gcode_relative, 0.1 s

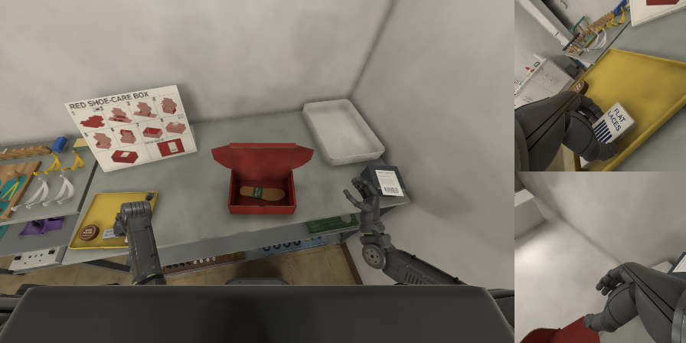R 404 -292 214, 67 71 22, 67 -70 22, 40, tips 12 13 105, 17 66 105, 3 66 105, -11 66 102, -23 67 92. L 342 453 19, 0 2 -100, -3 -100 -2, 41, tips 13 -13 104, 18 -66 105, 3 -66 105, -11 -66 102, -23 -64 92. Base. Head 0 56. Camera 122 -1 713, 56 0 -83, 0 -100 0

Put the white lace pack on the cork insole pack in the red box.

T1 G91 G1 X0.0 Y0.0 Z0.0 A0.0 B0.0 C0.0 S40.3
T2 G91 G1 X0.0 Y0.0 Z0.0 A0.0 B0.0 C0.0 S25.2
T2 M100 (index) 0.0 2.6 -0.4
T2 M100 (middle) 0.1 2.3 -0.5
T2 M100 (little) -0.1 2.2 0.6
